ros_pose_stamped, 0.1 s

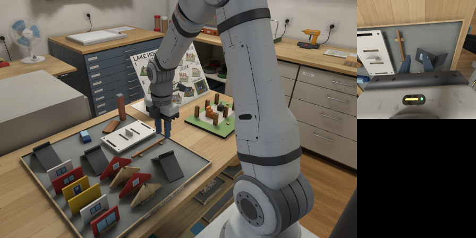R 496 -83 106, 0 -1 -100, -99 -11 0, 31. Base. Camera -56 345 585, 63 -57 -52, -67 -74 1
pose: {position: {x: 0.4961, y: -0.0828, z: 0.1060}, orientation: {x: 0.744, y: -0.668, z: 0.003, w: 0.002}}
gripper: {position: 0.0312}
base: {forward: 0.0000, left: 0.0000, turn_left: 0.000}

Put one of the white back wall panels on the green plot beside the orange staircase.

pose: {position: {x: 0.4847, y: -0.0243, z: 0.1065}, orientation: {x: 0.744, y: -0.668, z: 0.001, w: 0.001}}
base: {forward: -0.0003, left: 0.0000, turn_left: 0.000}
